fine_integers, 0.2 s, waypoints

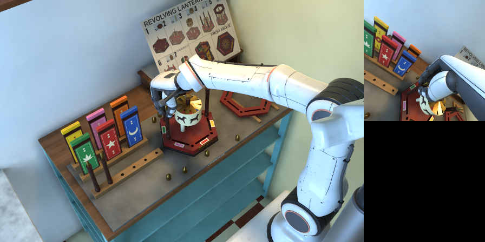R 615 51 206, 2 -2 -100, 100 -1 2, 6, tips 21 52 176, 34 78 178, 9 79 178, -14 57 84, -29 54 78. Base. Camera -92 539 1129, 52 -41 -75, -64 -77 -2
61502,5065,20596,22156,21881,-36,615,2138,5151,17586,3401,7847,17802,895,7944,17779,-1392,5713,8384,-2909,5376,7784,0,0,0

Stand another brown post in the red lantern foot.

61495,5065,19826,22152,21872,-18,0,2355,7200,16838,3101,6799,17413,788,6982,17277,-1371,5792,8355,-2796,5357,7820,1,0,2
